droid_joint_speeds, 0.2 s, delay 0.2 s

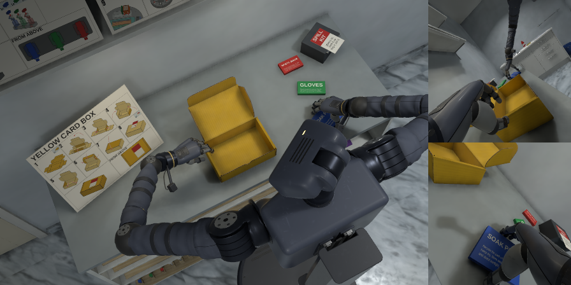R joints 24 76 -68 109 32 -23 39, 411 -333 866, 0 0 -100, 92 40 0, 96, tips 15 -10 123, 21 104 125, 4 105 126, -12 105 122, -28 104 103. L joints 48 54 -79 85 -29 51 74, 462 149 952, 1 -55 -83, -2 83 -55, 19, tips 15 -23 125, 15 -70 125, 6 -44 75, -10 -40 66, -22 -39 59. Torso joints 830. Base. Camera -202 301 2530, 40 -11 -91, -45 -89 -9

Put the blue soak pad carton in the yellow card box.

[-0.01, 0.00, 0.00, 0.00, -0.01, 0.00, 0.01, 0.31, 0.002, -0.006, 0.001, 0.000, 0.023, 0.003, 0.000, 0.007, 0.001, 0.000, 0.010, -0.005, 0.005, -0.013, 0.005, 0.00, 0.00, 0.00, 0.01, 0.00, 0.00, 0.00, 0.80, 0.000, 0.000, 0.000, 0.000, 0.000, 0.000, 0.000, 0.000, 0.000, 0.000, 0.000, 0.000, 0.000, 0.000, 0.000, 0.000, 0.000, 0.000, 0.00]
